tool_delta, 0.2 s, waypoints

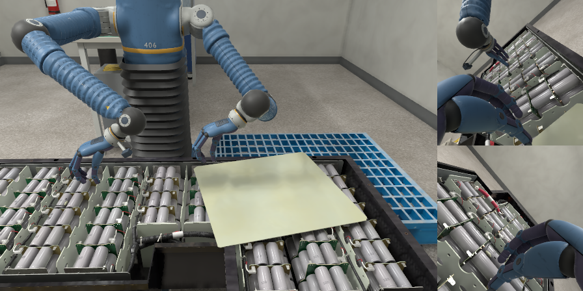R -401 571 801, -24 97 -4, -95 -25 -21, 24, tips 15 22 145, 23 60 142, 6 61 142, -10 63 137. L -29 528 871, -22 97 -1, 95 22 22, 23, tips 15 -22 145, 23 -60 142, 6 -60 142, -10 -63 137. Camera 1254, 0 49 87, 100 -1 0

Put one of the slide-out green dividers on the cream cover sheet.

R507502533499500506495t500500499i500501500m500500501r500500500 L481457531503502518496t500500499i500499500m500499500r500500500
